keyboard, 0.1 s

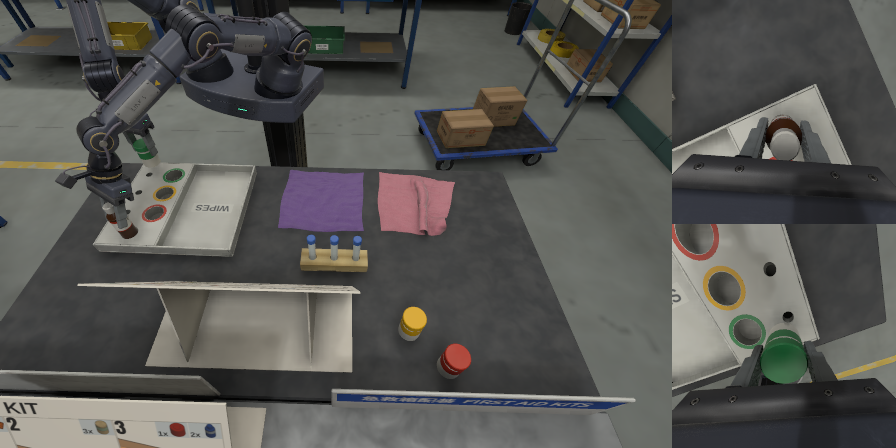R -574 626 802, 0 100 0, -95 0 32, 50. L -563 650 543, -18 94 -29, -85 0 53, 39. Base. Camera 747, 1 77 63, 100 -1 0

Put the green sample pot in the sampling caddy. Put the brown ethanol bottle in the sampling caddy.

R> x4 L> f8 x5
